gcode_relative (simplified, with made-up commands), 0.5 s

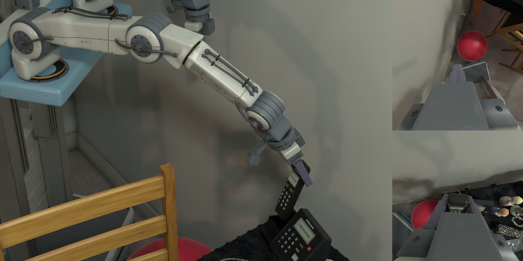R 961 -249 189, 40 29 -87, 59 -81 0, 46. L 650 21 296, 12 3 -99, -24 -97 -5, 0. Camera 949 -1368 1085, -18 79 -58, 97 24 3

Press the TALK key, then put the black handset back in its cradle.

T1 G91 G1 X-36.8 Y29.0 Z51.7 A1.6 B12.1 C-10.1 S35.6
T2 G91 G1 X24.2 Y-29.8 Z44.4 A4.2 B-7.7 C-18.0 S0.0
